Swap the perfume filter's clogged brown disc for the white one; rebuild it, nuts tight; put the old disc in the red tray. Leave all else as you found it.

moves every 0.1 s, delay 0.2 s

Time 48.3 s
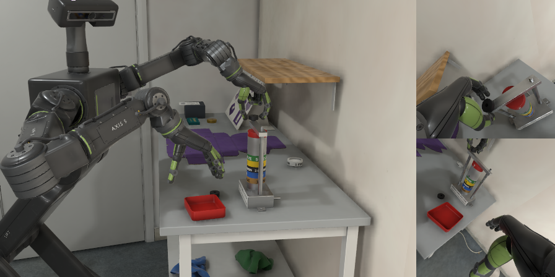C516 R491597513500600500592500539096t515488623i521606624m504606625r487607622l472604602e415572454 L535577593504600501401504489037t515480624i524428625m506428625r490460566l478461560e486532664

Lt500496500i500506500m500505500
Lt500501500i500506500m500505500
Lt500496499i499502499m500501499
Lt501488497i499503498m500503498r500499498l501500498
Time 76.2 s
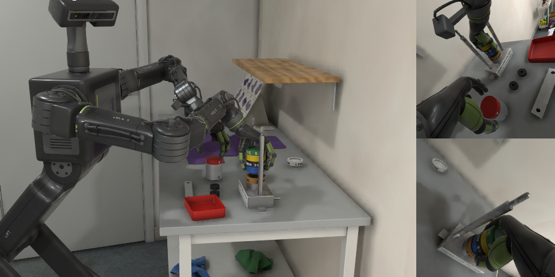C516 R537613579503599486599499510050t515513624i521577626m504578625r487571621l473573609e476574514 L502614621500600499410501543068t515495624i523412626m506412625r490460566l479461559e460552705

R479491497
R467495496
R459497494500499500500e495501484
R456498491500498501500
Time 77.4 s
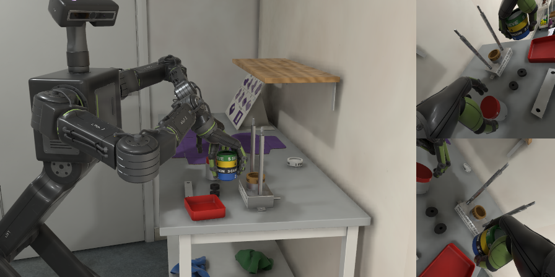C516 R514611556507599488590499544050t515513624i521577626m504578625r487571621l473573609e459575480 L502614621500600499410500543068t515495624i523412626m506412625r490460566l479461559e460552705

R533501483500477499500
R543501493500476499500
R547501499500476499500
R547501501499476499500t500523496m501492498r500499500
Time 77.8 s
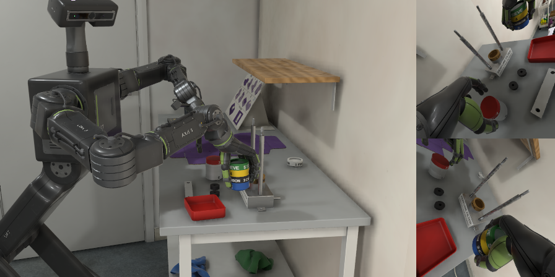C516 R523612542510599492569499573050t515513624i521577626m504578625r487571621l473573609e452574473 L502614620500600500410500543068t515495624i523412626m506412625r490460566l479461559e460552705

R536501501499481499500
R523500500500488499500 L498499499
R510499499500494499500 L500498491500497500500
L502498481502494499500
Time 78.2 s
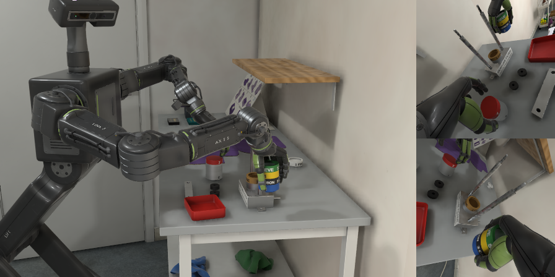C516 R542614543512599496541499591050t515513624i521577626m504578625r487571621l473573609e464574486 L502614621500600500410500543068t515495624i523412626m506412625r490460566l479461559e460552705

L506498466504489499500
L509498454504484499500
L511497448505483499500e552487425
L510497447505483499500e542488421
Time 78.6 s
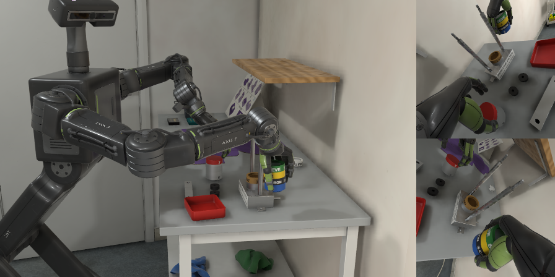C516 R545614543513599496536499593050t515513624i521577626m504578625r487571621l473573609e466574489 L503614613501600502406500534068t515495624i523412626m506412625r490460566l479461559e472550695

L509496447505482498500e531491419
R498498500 L509497449505483498500
L514497457504486499500
L521498468503489499500
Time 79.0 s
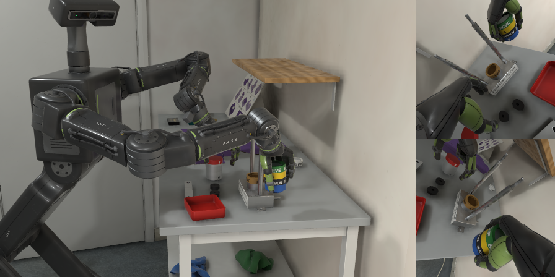C516 R545614543513599496536499593050t515513624i521577626m504578625r487571621l473573609e466574489 L509613590500599510400499508068t515495624i523412626m506412625r490460566l479461559e490545662

L532499484501493499500
L541500497500497499500e501503492
L543500504
L540500506
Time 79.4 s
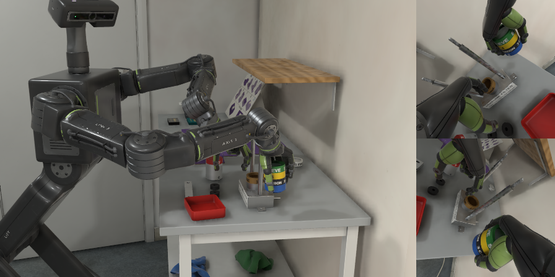C516 R545614542513599496536499593050t515513624i521577626m504578625r487571621l473573609e466574489 L519613576499599515400501490068t515495624i523412626m506412625r490460566l479461559e494546642

L528503505
L513504503
L504502502
hold
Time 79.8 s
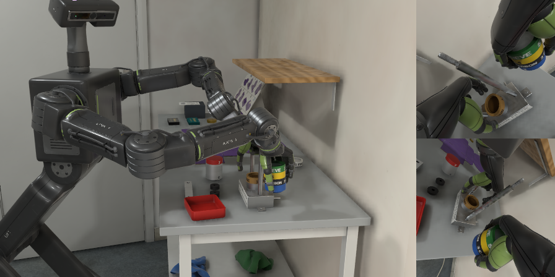C516 R545614543513599496536499593050t515513624i521577626m504578625r487571621l473573609e466574489 L535614577499599515401501489068t515495624i523412626m506412625r490460566l479461559e494548641

hold
L499499501500500500500
hold
hold
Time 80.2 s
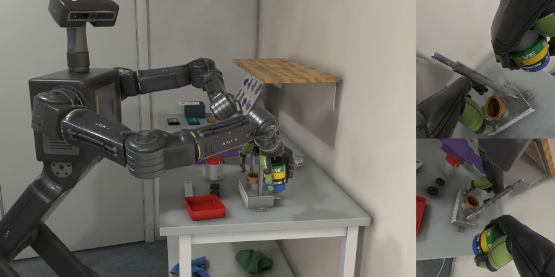C516 R545614543513599496536499593050t515513624i521577626m504578625r487571621l473573609e466574489 L537615577500599515401501490068t515495624i523412626m506412625r490460566l479461559e494549642

hold
R499498502
L499499502
hold
L499499501
hold
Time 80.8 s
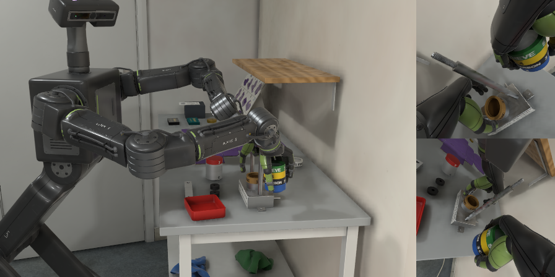C516 R545614543513599496536499593050t515513624i521577626m504578625r487571621l473573609e466574489 L537615578500599515401501490068t515495624i523412626m506412625r490460566l479461559e494549642

hold
L498505501
L497511501
L497515501501500500500
L498514500t500495500i500504500m500505500
L499508500
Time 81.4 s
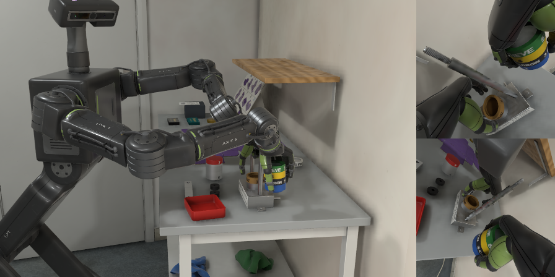C516 R545614543513599496536499593050t515513624i521577626m504578625r487571621l473573609e466574489 L536617578500599515401501490068t515495624i523412626m506412625r490460566l479461559e495550642

L499503501t500495500i500504500m500505500
Lt500496500i500505500m500505500
Lt500496500m500505500
Lt499496500i500505500m500502500
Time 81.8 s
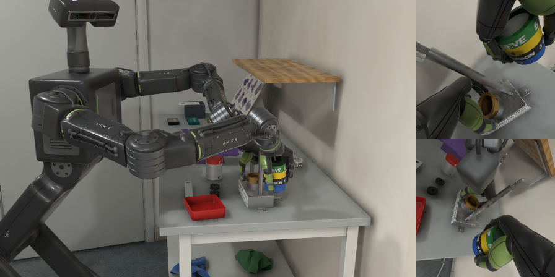C516 R545614543513599496536499593050t515513624i521577626m504578625r487571621l473573609e466574489 L536622577500599516401501490059t515490624i523416626m506417626r490460566l479461559e495553641

Lt500498500i500501500
Lt500492500i500504500m500505499r500500498l500500499
Lt501485498i500507499m500508498r500500497l500500497
Lt501483498i499508499m500509498l501500497
L499498501t501482497i499509499m499510498r500500497
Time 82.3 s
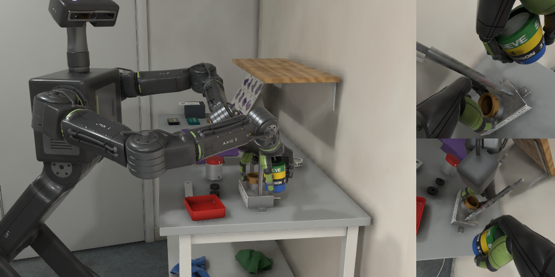C516 R545614543513599496536499593050t515513624i521577626m504578625r487571621l473573609e466574489 L536622577499599516401501490053t515487625i524420626m507419626r490460565l479461559e495553641

L499495501i499509499r500500497l501499498
L499492501m500510498l500500498e499493500
L499491501r500500497l500500498
L499490500l500500498
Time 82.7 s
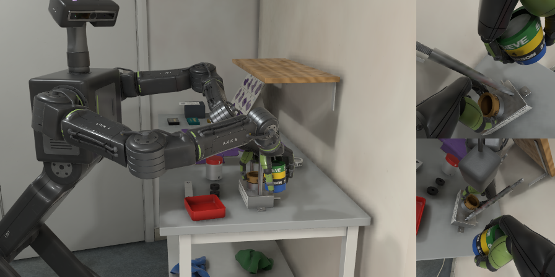C516 R545614543513599496536499593050t515513624i521577626m504578625r487571621l473573609e466574489 L536620578499599516401501490052t516487624i524420625m506420625r491460561l479460555e495551641

Lr499500497l500499498
L499497501
hold
Lr500499499l500499499
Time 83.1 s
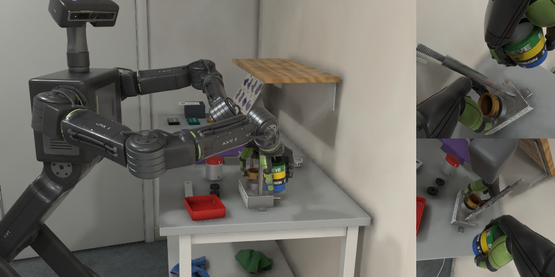C516 R545614543513599496536499593050t515513624i521577626m504578625r487571621l473573609e466574489 L536618577500599516401501490052t516487624i524420625m507420625r490460558l479460553e494550641

L498498501
L496494501
L493490500r500499499l500499499
L481492498
L469495497
L458497495r500498499
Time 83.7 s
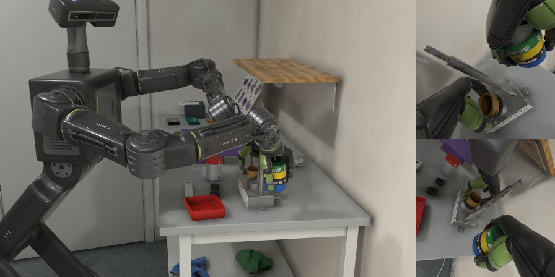C516 R545614543513599496536499593050t515513624i521577626m504578625r487571621l473573609e466574489 L535616577499599516401501490052t516487624i524420625m507420625r490459557l478459551e494549641

L452499493500503500500e499494493
L453503485500512500500
L457507477500521500500
L463511471500529500500
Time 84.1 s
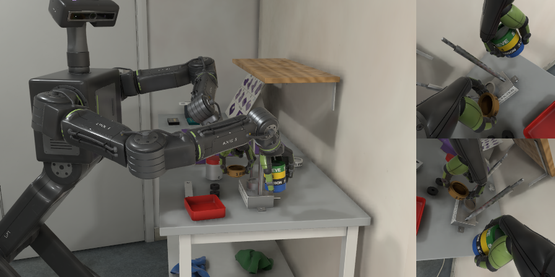C516 R545614543513599496536499593050t515513624i521577626m504578625r487571621l473573609e466574489 L515615574501599516400502494052t516487624i524420625m507420625r490457556l478458551e494546639

L469513468500534500500
L473513469500534500500e500505490
L478511474500529500500
L485510484500519500500
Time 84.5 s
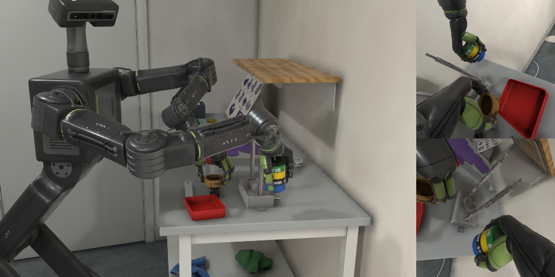C516 R545614543513599496536499593050t515513624i521577626m504578625r487571621l473573609e466574489 L502620563507599514405502532052t516487624i524420625m507420625r490457556l478458551e494549635

L492510493500509501500
L497506498
hold
hold
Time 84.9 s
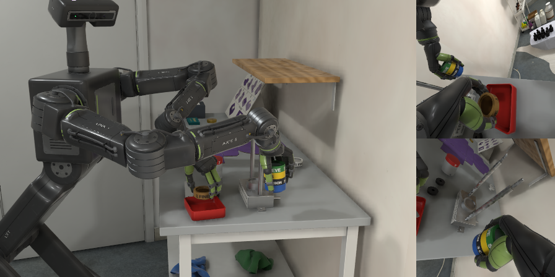C516 R545614543513599496536499593050t515513624i521577626m504578625r487571621l473573609e466574489 L495625555511599512419501559052t516487624i524420625m507420625r490457556l478458551e494551632

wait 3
Rt502523496i500486497m500492498r501499500 L500499502
hold
L500499501
hold
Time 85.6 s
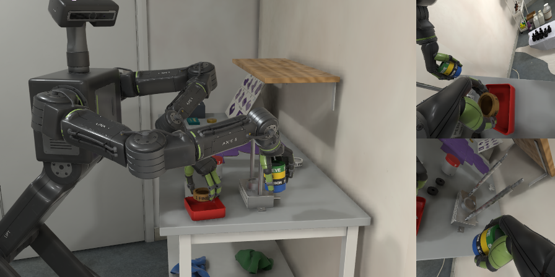C516 R545614543513599496536499593050t515513624i521577626m504578625r487571621l473573609e466574489 L495625554510599512419501559052t516487624i524420625m507420625r490457556l478458551e494551633

hold
L498503499500500499500
L497508498
L497514499
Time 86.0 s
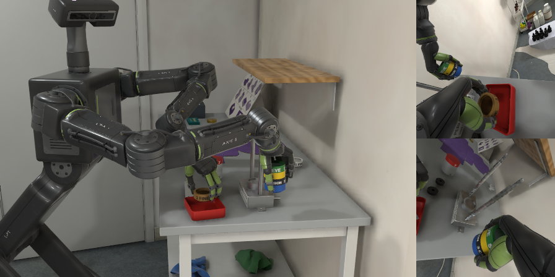C516 R545614543513599496536499593050t516513624i521577625m504578625r488572622l473573609e466574489 L495626554510599512419501559052t516487624i524420625m507420625r490457556l478458551e494551633

L498517500
L499515501
L500510501e500505498
L500505502
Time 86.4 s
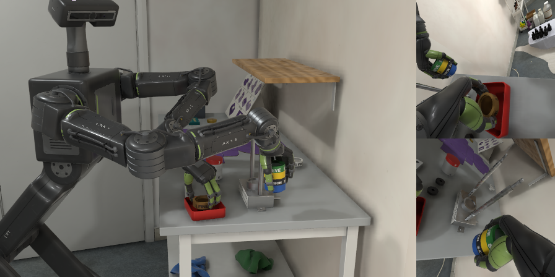C516 R545614543513599496536499593050t516513624i521577625m504578625r488572622l473573609e466574489 L494632553511599512419501559052t516487624i524420625m507420625r490457556l478458551e495556630

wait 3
Lt501487499i499507500m500508499
Lt500495500i500502500m500503500
Lt500501500i500499500m500499500
L499500501t500503500i500497500m500497500
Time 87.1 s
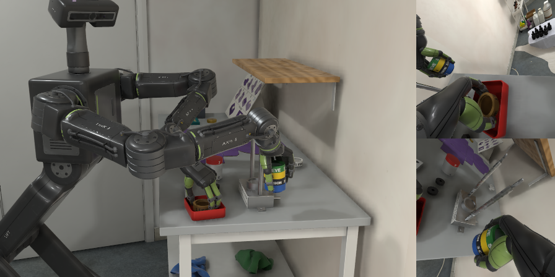C516 R545614543513599496536499593050t516513624i521577625m504578625r488572622l473573609e466574489 L495634554511599512419502559053t515488624i524420626m507419626r490457556l478458551e495557630

Lt500505500i500495500m500495500
Lt500505500i500495500m500495500r500502504l501502502
Lt500503500i500497500m500497500r500501504l500501503
Lr500502507l500502506
L499496501t500499500l500501504
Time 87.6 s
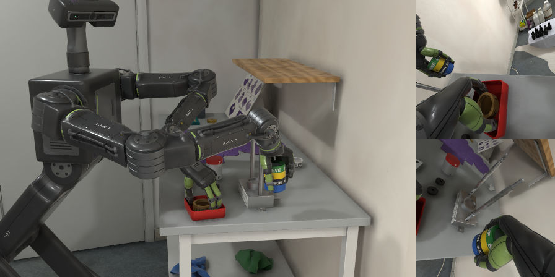C516 R545614543513599496536499593050t516513624i521577625m504578625r488572622l473573609e466574489 L495635554511599512419502559064t515493624i524414626m507414626r490458558l478459552e495557630

L499485501r500500503
L499475502t500502500i500498500m500498500r500500502l501500502
L501479508r500500502
L503488517l500500502
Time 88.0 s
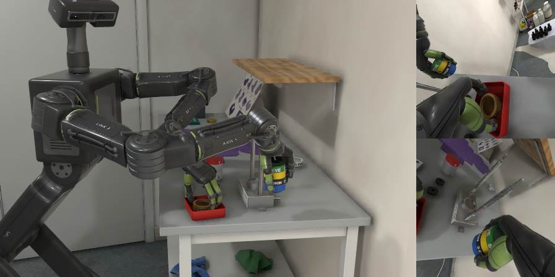C516 R545614543513599496536499593050t516513624i521577625m504578625r488572622l473573609e466574489 L495630554511599512419502559064t515492624i524414626m507414626r490459563l478460557e494556630

L506490531500499500500r500500501e500489529
L508487542500498500500e498486540
L510485548500497500500e495486548
L510485549e491489552
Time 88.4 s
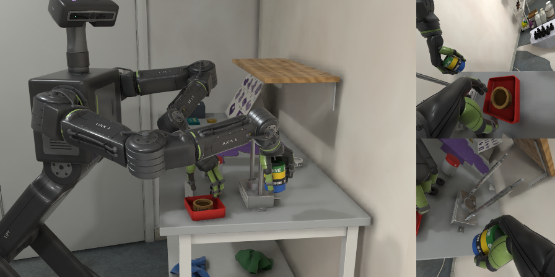C516 R545614543513599496536499593050t516513624i521577625m504578625r488572622l473573609e466574489 L497625563511599512419502558068t515495624i524412626m507412626r490460565l478460559e495551639

L510485550500498500500e487491555
L509485549500497500500e483492553
L510486549500497501500e477490553
R499499501 L511487549500498501500
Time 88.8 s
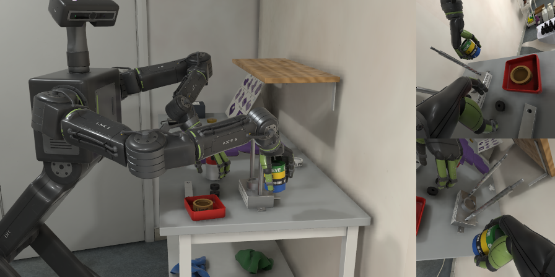C516 R545614543513599496536499593050t516513624i521577625m504578625r488572622l473573609e466574489 L502617587511599512416502555068t515495624i524412626m507412626r490460566l478460559e489544667

L512491547500498500500
L515495545501497500500
L525498538501497500500
L535499531500498500500e484502519
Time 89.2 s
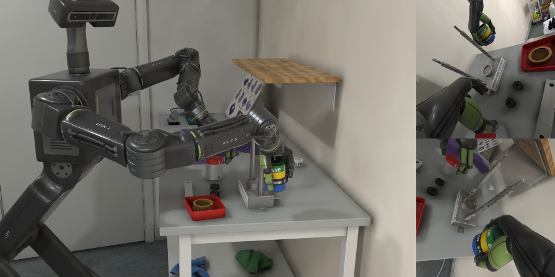C516 R545614543513599496536499593050t516513624i521577625m504578625r488572622l473573609e466575489 L507614606510599512415502552068t515495624i524412626m507412626r490460566l478460559e479543685

L540500528500498500500
L543501528500498500500
L541504528500498500500
L542505529500497499500
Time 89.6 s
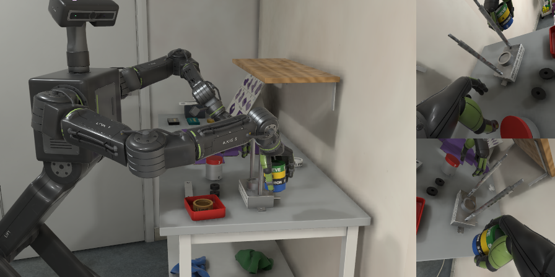C516 R545614543513599496536499593050t516513624i521577625m504578625r488572622l473573609e466574489 L523614620509599513413501549068t515495624i524412626m507412626r490460566l478460559e471545695

L542506528500497499500e504504497
L541506527500498499500e507501493
L541506527500498499500
L541506527500497499500
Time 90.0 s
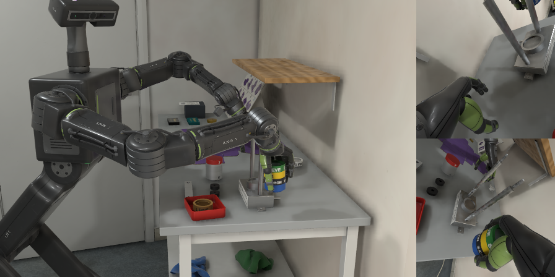C516 R545614544513599496536499593050t516513624i521577625m504578625r488572622l473573609e466574489 L542617632508599513411501546068t515495624i524412626m507412626r490460566l478460559e470547696

L541507528
L542507528500498500500
L542506527500497500500
L540506526
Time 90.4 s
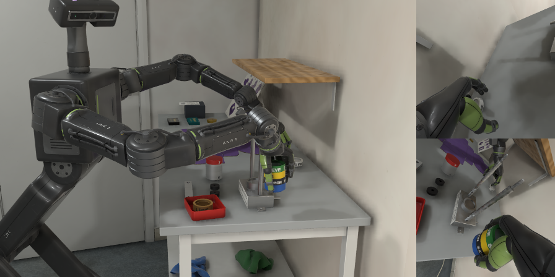C516 R545614543513599496536499593050t516513624i521577625m504578625r488572622l473573609e466574489 L561621645508599513410501543068t515495624i524412626m507412626r490460566l478460559e475550692

L535506524501498499500
L529505520
L518507512500499499500
L507509505
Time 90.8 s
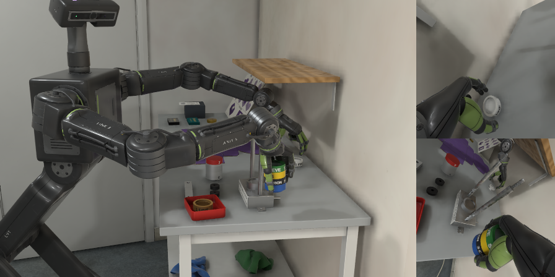C516 R545614543513599496536499593050t516513624i521577625m504578625r488572622l473573609e466574489 L578624656507599514408501540068t515495624i524412626m507412626r490460566l478460559e482557684

L501504501
hold
hold
L498499499
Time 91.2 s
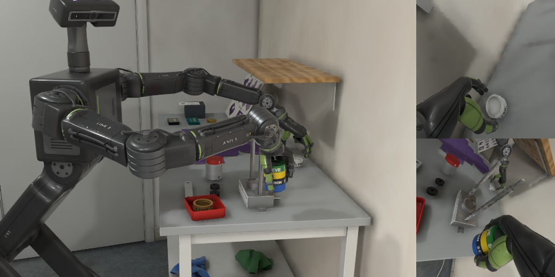C516 R545614543513599496536499593050t516513624i521577625m504578625r488572622l473573609e466574489 L582627659508599513408502539068t515495624i524412626m507412626r490460566l478460559e485562680

hold
hold
L498498499
L497498498
hold
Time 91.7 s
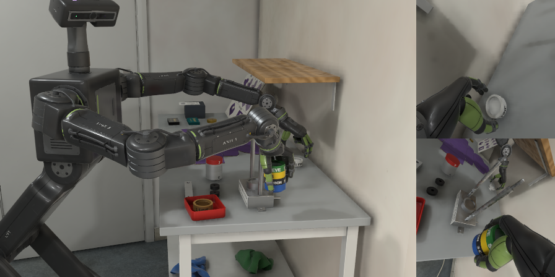C516 R545614543513599496536499593050t516513624i521577625m504578625r488572622l473573609e466574489 L582628658508599513408502539068t515495624i524412626m507412626r490460566l478460559e485562680

hold
L499498499
hold
L498501498
L498507498501499500500
L498513498e504504493
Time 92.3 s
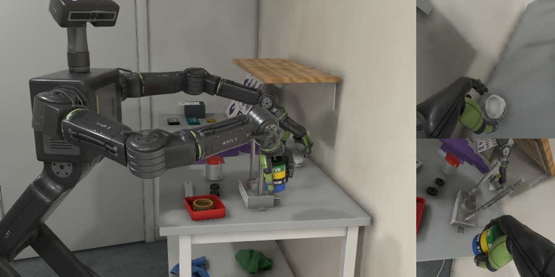C516 R545614543513599496536499593050t516513624i521577625m504578625r488572622l473573609e466574489 L582628658508599513408502539068t515495624i524412626m507412626r490460566l478460559e485561680

L499514498
Rt500523496i498486497m501491498r499500500 L499511499t500495500i500504500m500505500
L498506499
L498500500500500500500t500495500i500504500m500505500
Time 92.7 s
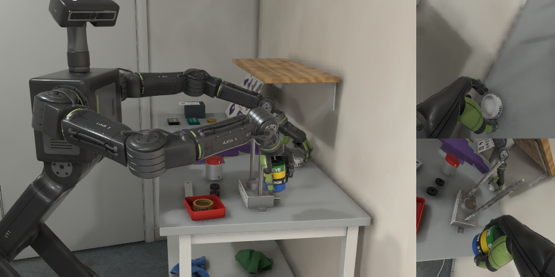C516 R545614543513599496536499593050t516513624i521577625m504578625r488572622l473573609e466574489 L582633658507599514408501539068t515495624i524412626m507412626r490460566l478460559e486564678

L498498500t500496500i500504500m500505500
Lt500496500i500504500m500505500
Lt500496500i500505500m500506500
Lt500501500i500505500m500500499
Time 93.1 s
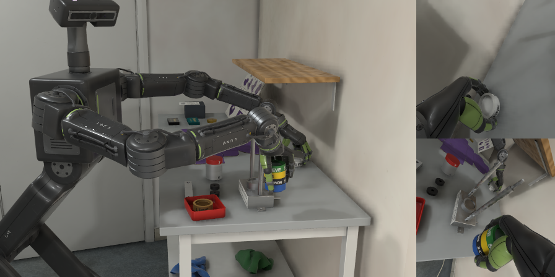C516 R545614543513599496536499593050t515513624i520577625m504578625r487572622l473573609e466574489 L582635658507599514408501539056t515489624i524418626m507419626r490460566l478460559e486564678

Li500500499m500501500
Lt500493499i500502499m500504499
Lt500484499i499504500m500507499r500500497l501500498
L498497499t501480498i499508500m499509498
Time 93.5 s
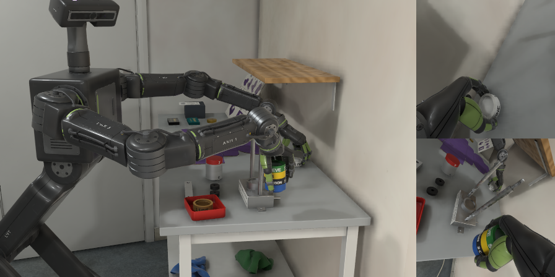C516 R545614543513599496536499593050t515513624i520577625m504578625r487572622l473573609e466574489 L582635658507599514408501539055t515490624i524420625m507420626r490460566l478460559e486564678

L498494499t501482498r500500497l501499497
L499491499t501482498i499510499m500511498r500500497
L499489499l500500498
L498490499r500500497l500500498
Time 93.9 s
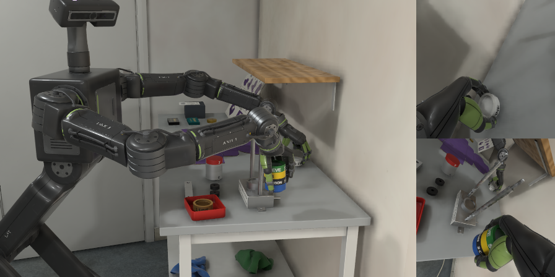C516 R545614543513599496536499593050t515513624i520577625m504578625r487572622l473573609e466574489 L582634658507599514408501539052t515487624i524421626m506420625r490460562l479460556e486564678

hold
Lt501481497r499499497l500499498
hold
Lr500499498l500499498
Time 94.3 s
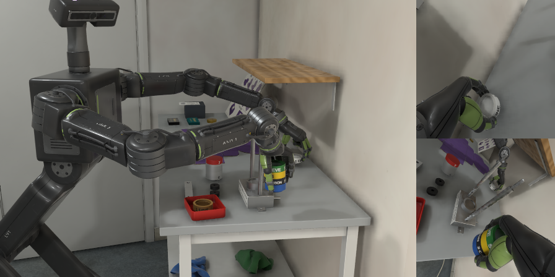C516 R545614543513599496536499593050t515513624i520577625m504578625r487572622l473573609e466574489 L582631658507599514408501539051t515487625i524421626m506421626r490459558l479459553e485562679

L498495499
L496490497
L489487493500498500500r499499499l500500499
L478487486500497500500
L468488479500496500500
